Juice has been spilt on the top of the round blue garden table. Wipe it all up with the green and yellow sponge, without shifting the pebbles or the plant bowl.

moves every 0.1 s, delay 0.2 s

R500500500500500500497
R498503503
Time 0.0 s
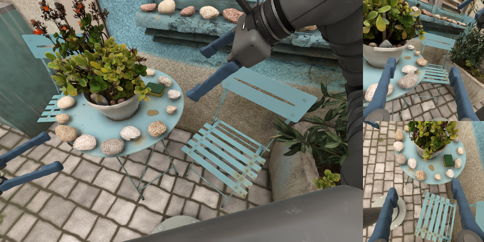C552 R510558335445577534527477594124e612557324 L407602306573514567568492427124e380605183

R496507509500500501490
R491515518499501502500
R487523528499502502492
R482529536498502503500
R479534541498502504491
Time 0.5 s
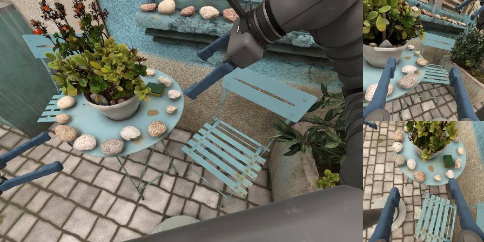C552 R508561338445576534527478594109e612559324 L407602306573514567568492427124e380605183

R478537544498502504500
R477538546499503504492
R477538546499503504500
R477538546499503504492e481532502
R477538546499503504500
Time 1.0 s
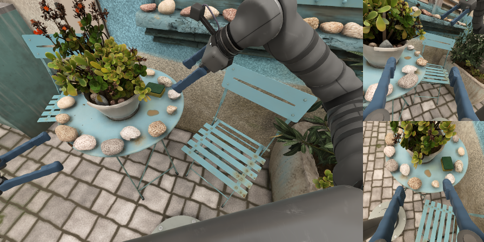C552 R499576357442574533531483593089e607570324 L407602306573514567568492427124e380605183

R477538547499503504491
R477538547499503505500
R477538546499503505492
R477538546499503505500
R477537546499503504491
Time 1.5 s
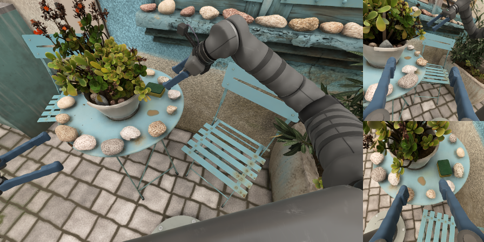C552 R487594379438571533536489593064e596585326 L407602306573514567568492427124e380605183

R477537547499503504500
R477537547499503504492
R477538547499503504500e462517503
R477538546499503504492e459515503
R477537546499503504500
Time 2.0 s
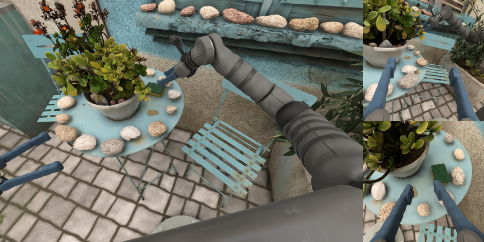C552 R478609397436569533539493592047e585591327 L407602306573514567568492427124e380605183

R477537546499503504493
R478535545499503504500
R480532542499503504497
R483526534499503503500
R487519525500503503500
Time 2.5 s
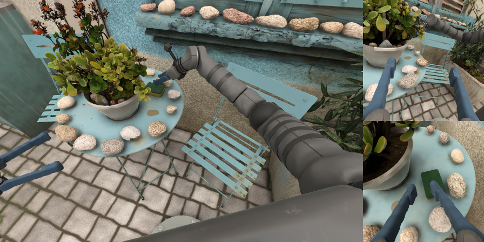C552 R468627418432566533543499590030e562594330 L407602306573514567568492427124e380605183

R492511515
hold
R499501503
hold
hold
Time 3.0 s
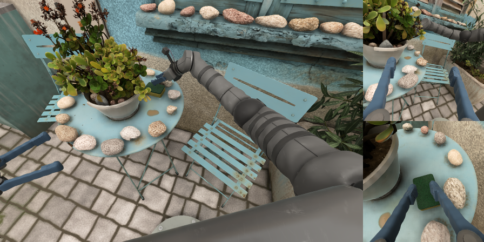C552 R464632425432564535545500589030e553592331 L407602306573514567568492427124e380605183

hold
hold
R498505501
R496511502499501499500
R494516504
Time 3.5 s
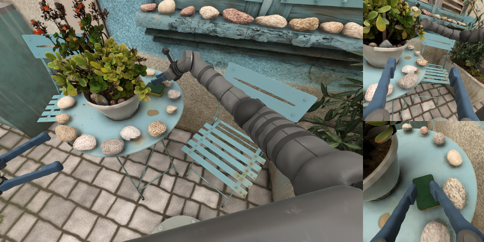C552 R464632425432564535545500589030e553592331 L407602306573514567568492427124e380605183

R492517504
R493518504500502499500
R493518503
R493518502500502499500
R492516499
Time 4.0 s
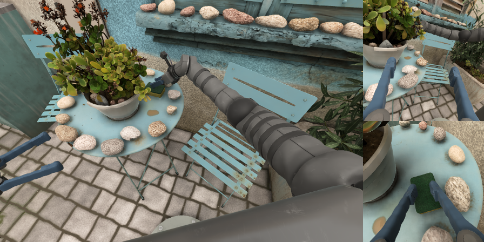C552 R461640426433565535547500588030e546591331 L407602306573514567568492427124e380605183

R492510493499501499500
R492505485
R492502480
R493500479500500500528
R498494485500499500500
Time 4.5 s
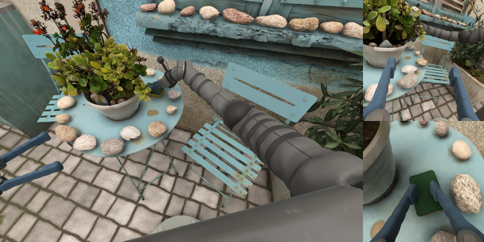C552 R458644424434566536548500588030e544592330 L407602306573514567568492427124e380605183

R503488491500498500540e512505498
R509486497500496500540
R512489500500495500540
R510494501500496500524
hold
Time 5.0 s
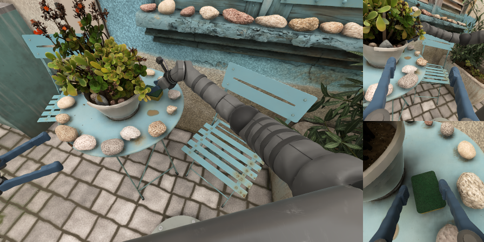C552 R459640419433566534545500589087e551596329 L407602306573514567568492427124e380605183

hold
hold
R498504502
R495509504500500501500
R493514504500500501497
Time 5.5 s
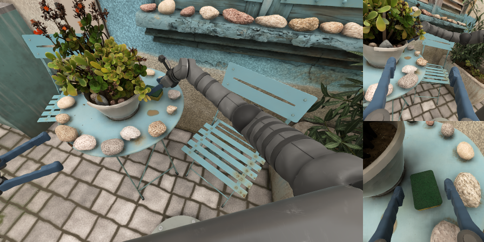C552 R461639419433566533543500590096e552596329 L407602306573514567568492427124e380605183

R493516504
R494517503
R495516503
R496515503500501500500
R496513502
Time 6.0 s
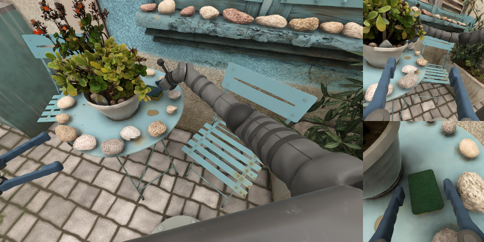C552 R458645421432566532543500590093e547595329 L407602306573514567568492427124e380605183

R498509501
R499504500500500500500
hold
R500500500500500500460
R500500500500500500460
